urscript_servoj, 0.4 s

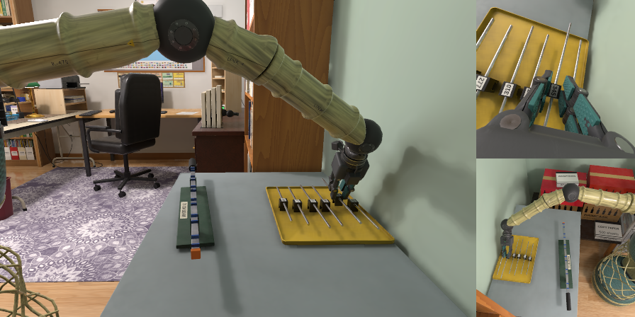R joints 107 26 12 49 20 -52 86, 1023 -419 65, 31 49 -81, 85 -52 1, 23. Torso joints 564. Camera 310 -981 383, 52 82 -25, 85 -53 0
servoj([1.8654, 0.4592, 0.2157, 0.8592, 0.3518, -0.9095, 1.5083])
rq_move(203)
set_torso([0.564])

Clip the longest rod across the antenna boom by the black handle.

servoj([2.1039, 0.4419, 0.1433, 1.1859, 0.3757, -0.6961, 1.6346])
rq_move(255)
